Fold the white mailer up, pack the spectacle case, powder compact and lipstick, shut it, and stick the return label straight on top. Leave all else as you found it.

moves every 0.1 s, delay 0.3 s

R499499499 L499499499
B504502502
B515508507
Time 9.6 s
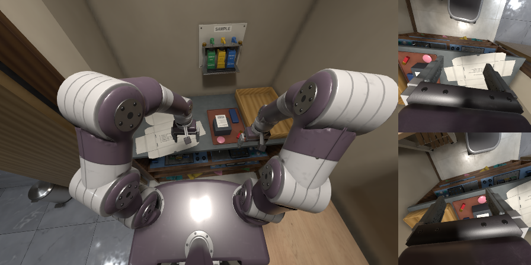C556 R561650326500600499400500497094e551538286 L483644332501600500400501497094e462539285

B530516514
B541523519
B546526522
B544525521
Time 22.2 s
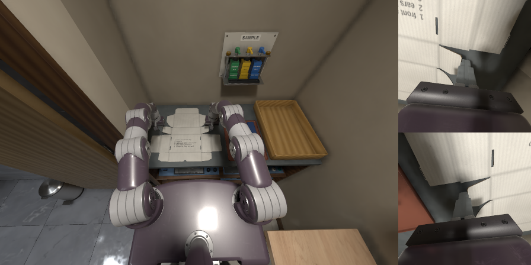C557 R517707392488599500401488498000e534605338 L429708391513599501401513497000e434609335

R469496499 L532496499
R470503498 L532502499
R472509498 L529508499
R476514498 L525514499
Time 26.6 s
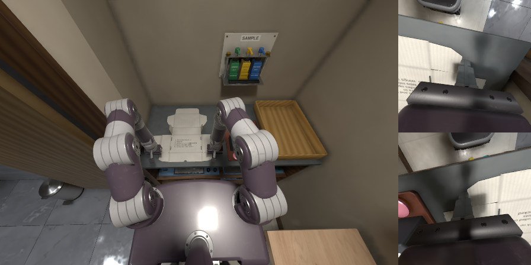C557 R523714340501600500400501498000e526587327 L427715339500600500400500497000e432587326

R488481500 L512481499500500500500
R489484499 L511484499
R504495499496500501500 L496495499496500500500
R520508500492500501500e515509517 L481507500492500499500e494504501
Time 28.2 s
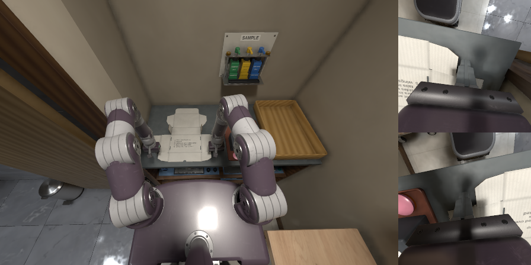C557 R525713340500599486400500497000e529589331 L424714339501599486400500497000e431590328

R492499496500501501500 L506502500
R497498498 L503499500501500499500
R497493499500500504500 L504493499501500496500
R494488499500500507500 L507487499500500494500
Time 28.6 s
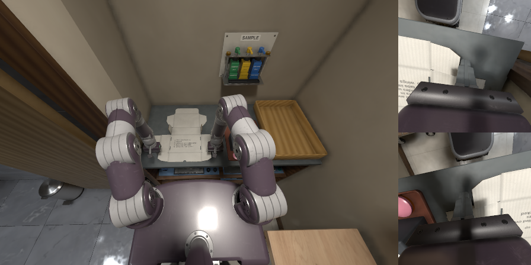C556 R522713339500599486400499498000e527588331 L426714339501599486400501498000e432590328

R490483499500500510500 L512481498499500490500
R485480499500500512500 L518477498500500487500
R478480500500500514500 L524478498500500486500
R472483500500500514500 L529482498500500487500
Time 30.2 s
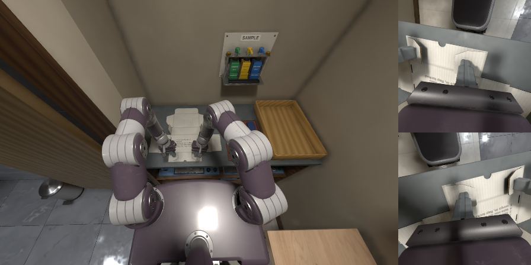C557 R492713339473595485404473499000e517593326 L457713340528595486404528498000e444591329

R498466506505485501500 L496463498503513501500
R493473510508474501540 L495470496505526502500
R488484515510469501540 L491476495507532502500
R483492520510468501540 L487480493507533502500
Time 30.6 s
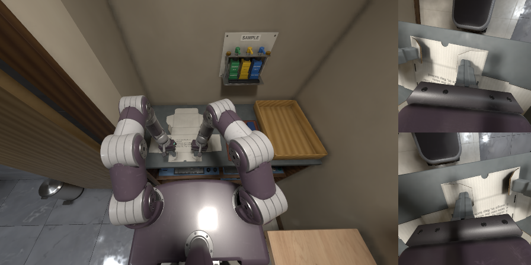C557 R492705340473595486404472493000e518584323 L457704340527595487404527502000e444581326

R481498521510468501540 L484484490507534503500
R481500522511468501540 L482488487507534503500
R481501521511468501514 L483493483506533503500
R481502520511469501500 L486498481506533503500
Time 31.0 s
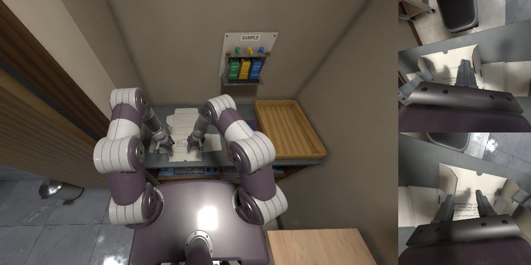C556 R485699347478597489419475447066e514584323 L452695338517598486415522547000e445572321

R480505520511469502500 L492506481507534502500
R481508519511469502500 L497514482507533502500
R482513516511469501500 L500519487507533503500
R484518512510471501500 L501522493507531503500
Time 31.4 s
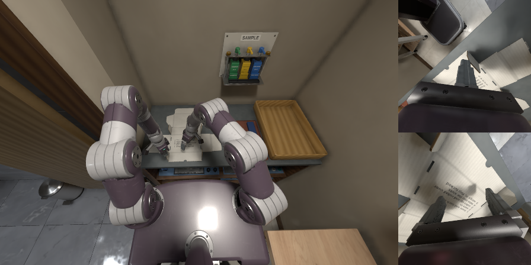C556 R477700357480598494453485413094e510590324 L446693331507599490447512584000e445569317

R486522508507479501500 L501525497505523502500
R488522506504490501500 L501525499503513501500
R493515502502497501500 L501515499
L501504499501501500500
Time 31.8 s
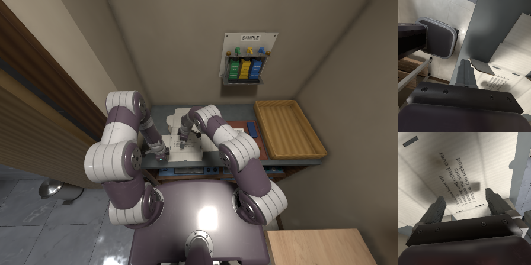C556 R469707363480598498496498400094e506600325 L445702327501600498491502600000e446577318

R501499499
hold
hold
hold
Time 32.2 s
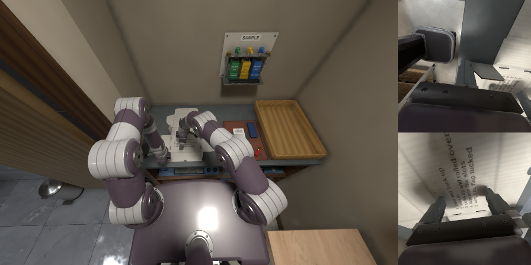C557 R467712364480598499502500400094e505605325 L445708327500600500499500600000e447581319

Le501499506
Le500498511
Le500498517
L501498499
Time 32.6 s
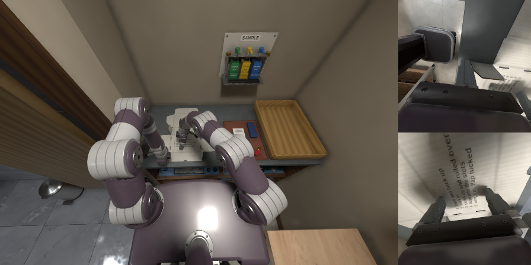C557 R467712364479598500501500400094e505605325 L445708327500600500499500600000e447580320

Le500499520
Le500500520
R501501499 Le500500521
R501505500500499500500 L502499499500499500500
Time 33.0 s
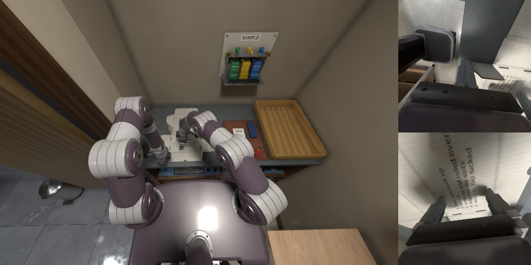C557 R467712364479598500501500400094e505605325 L445707327500600500499500600000e447580320

R500507500 L502500500
R501509499 L502501503
R501507499 L501499505
L501495507
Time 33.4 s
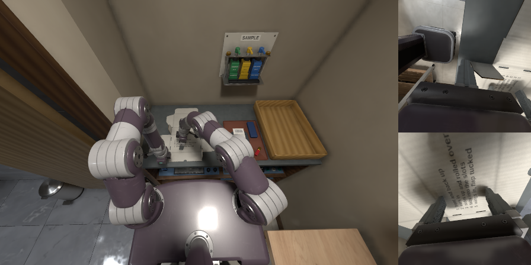C557 R467714365480598499502500400094e505607325 L445707327500600500498500600000e447580320

L500490509
L500485513
L500484516
L500485520
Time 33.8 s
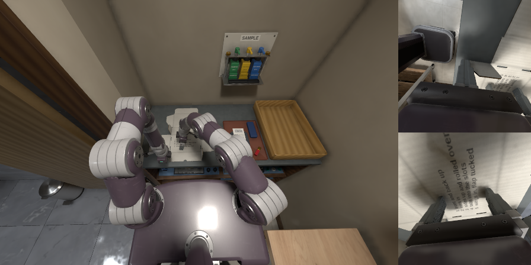C556 R466714365480598499502499400094e504608326 L446707330500600500498500600000e447579320

L500487522
L500490525
L500493529
L500498531
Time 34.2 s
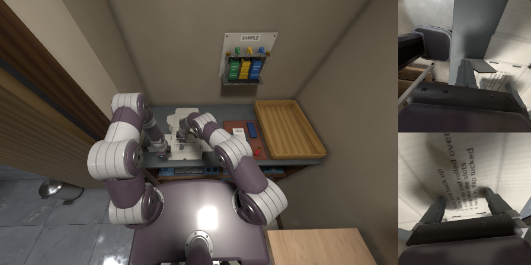C556 R466714366479598499502499400093e504608326 L445700336500600499498501600000e447575320

L500504529501500501500
L499508523
L499511517
L499511511
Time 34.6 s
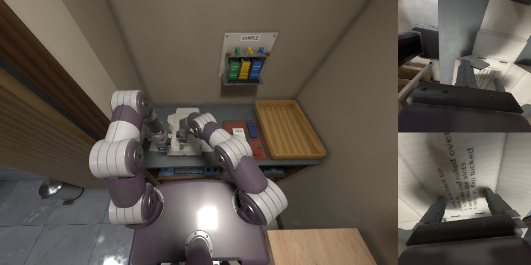C556 R466714366479598499502500400093e504608327 L445697347500600499498501600000e447575322

L499511505
L500509500
hold
hold
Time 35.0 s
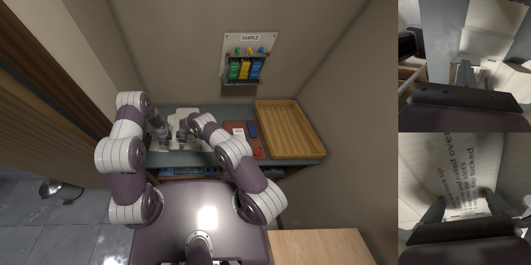C556 R466714366479598499502499400093e504608326 L445699355500600501498499600000e447579324

L501504497499502500500
L502502500499503500500
L502502502
R501503497 L501502503499501500500
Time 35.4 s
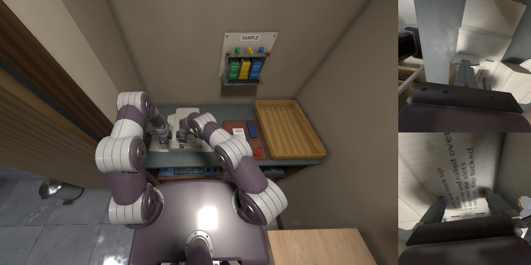C556 R466714366479598499502499400093e504608326 L445699356500600501498499600000e448579324

R501488499
R501469500
R500453500 L501501499
R501452496
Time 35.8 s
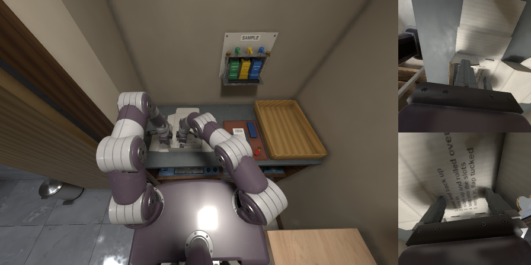C556 R466714365480598499502499400094e505606326 L445699357500600500501500600000e448579324

R501466489
R501483483
R500495479498501500500
R500504479496502500500
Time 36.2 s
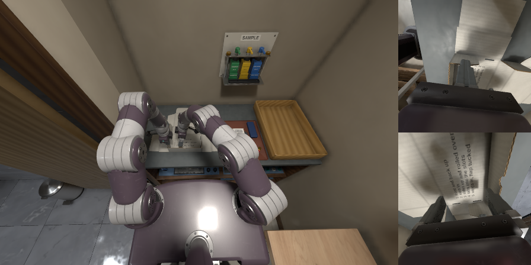C556 R466696365479598500502501400094e506590323 L445699357500600500501500600000e448579325

R500520487
R501535496
R501540502
R502538505
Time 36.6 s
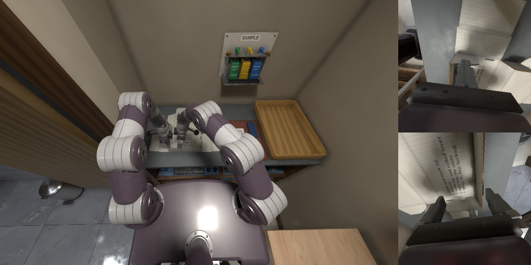C556 R466696357479598497500497400094e505590321 L445699357500600500501500600000e448580325

R502529504
R501518503501501500494 L500498499500500500540
R500509502 L499485503501500500540
R501506499499500500500 L497472515503500500540
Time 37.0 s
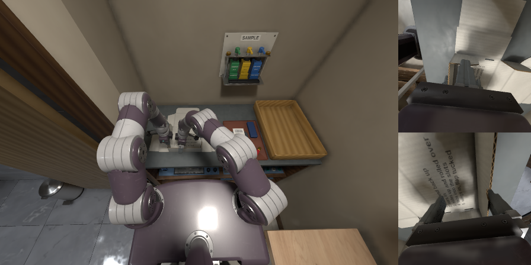C557 R467712357480598496500496400094e504603323 L445699357500600500501500600000e448580324

L498477533503500500540
L500489551504500500540
L501498558504500500522
L501502557504500500500
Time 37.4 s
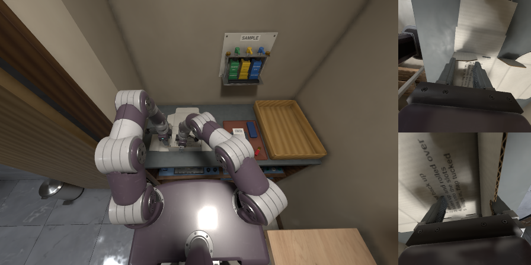C556 R466714359480598499499498400088e503605325 L444692362500600503501497600056e448576324

L502512547504500500500
L502523534504500500500
L501530519504500500500
L500530507504500500500
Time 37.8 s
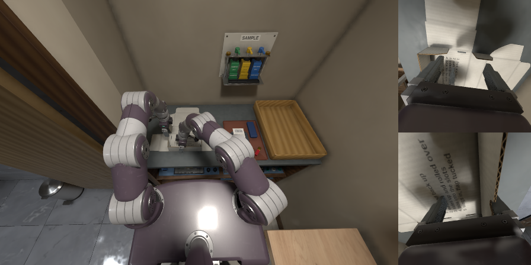C556 R466714359480598499499499400088e503604324 L444691385500600507501493600093e448588332

L500520500
L501507499
hold
hold
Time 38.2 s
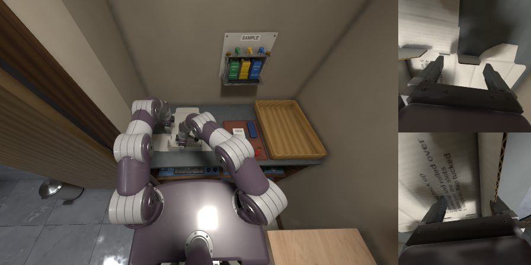C556 R466714359480598499499499400088e503604324 L444703392500599511501489599093e448599335

hold
hold
L500500500
L500501500
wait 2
